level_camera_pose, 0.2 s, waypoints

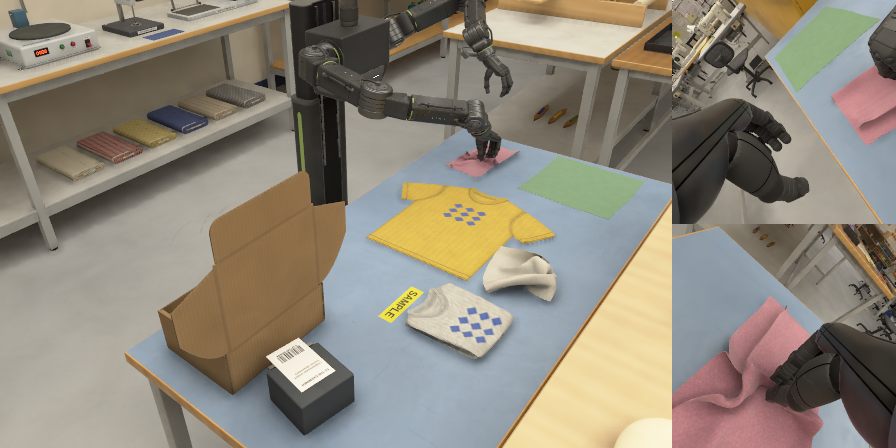R 440 868 1701, 1 100 0, 72 0 69, 0, tips 12 28 106, 17 40 105, 4 41 106, -11 39 103, -23 40 92. L 507 730 1901, 0 100 0, -76 0 65, 40, tips 13 -13 105, 17 -65 106, 3 -66 106, -11 -66 102, -23 -68 92. Base. Camera 882, -2 55 84, 100 4 0
R610717675501600500572500569000t500500500i500500500m500500500r500500500l500500500 L627682725500600500424500565040t500500500i500500500m500500500r500500500l500500500 B500500500

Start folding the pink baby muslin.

R610709675500600500573500569000t502521493i499492497m500495497 L627683726500600500424500565039
